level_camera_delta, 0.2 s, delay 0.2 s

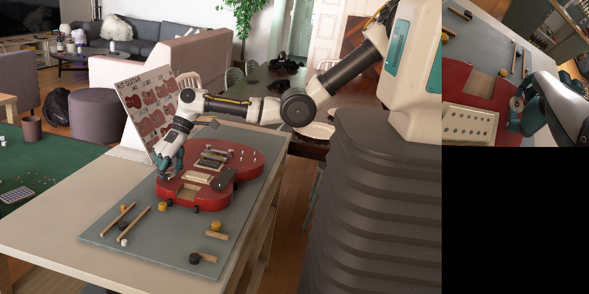R -104 542 1002, 0 100 0, -55 0 -84, 16, tips 17 25 107, 18 67 108, 6 45 63, -10 42 56, -22 42 51. Base. Camera 604, 3 40 92, 100 -9 0

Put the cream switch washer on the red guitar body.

R500513501500500500485t500507497i501491496m500500500r500500500l501499501 B500500500
